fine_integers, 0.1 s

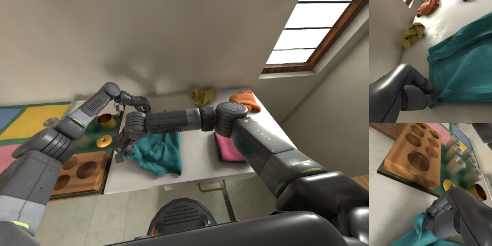R 368 202 871, -1 -4 -100, 29 96 -4, 0, tips 16 39 124, 22 51 126, 5 49 126, -13 47 121, -28 49 109. L 620 141 852, 2 -8 -100, -31 95 -8, 0, tips 15 -42 125, 22 -52 126, 4 -50 126, -12 -47 122, -28 -49 109. Base. Head -8 48. Camera 91 -9 1380, 63 -9 -77, -14 -99 1
36788,20169,87113,-4589,-31021,679,0,1596,3924,12444,2200,5103,12572,468,4871,12623,-1295,4722,12123,-2805,4856,10877,62025,14081,85247,-4904,30881,-1288,0,1460,-4212,12535,2242,-5225,12628,443,-4958,12618,-1230,-4694,12170,-2792,-4909,10870,0,0,0,-1405,8375

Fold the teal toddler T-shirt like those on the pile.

36720,18783,88971,-4355,-31045,786,0,2132,8215,9821,1796,2652,11260,504,3419,11772,-1290,4696,12110,-2789,4844,10871,61971,13732,85898,-4901,30852,-1446,21,2156,-8819,9781,1748,-2378,11109,513,-3448,11773,-1229,-4687,12170,-2790,-4914,10869,10,-3,0,-1410,8373
